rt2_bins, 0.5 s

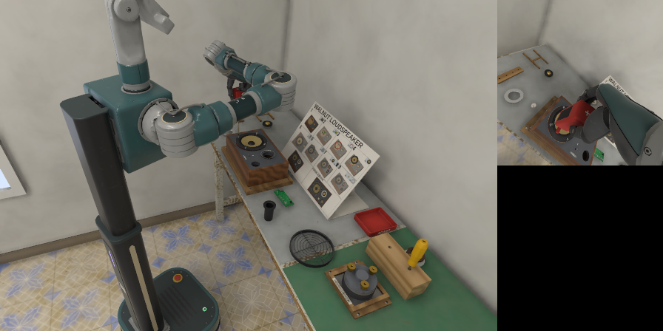R 521 105 305, 0 0 -100, 98 -21 0, 36, tips 15 19 124, 24 70 125, 6 70 125, -10 42 56, -22 42 51. Base. Camera -298 -782 898, 56 55 -62, 72 -69 3

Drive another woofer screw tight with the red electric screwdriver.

0 128 128 118 128 128 128 199 128 128 128 128 128 128 128 128 128 128 128 128 128 128 128 128 128 128
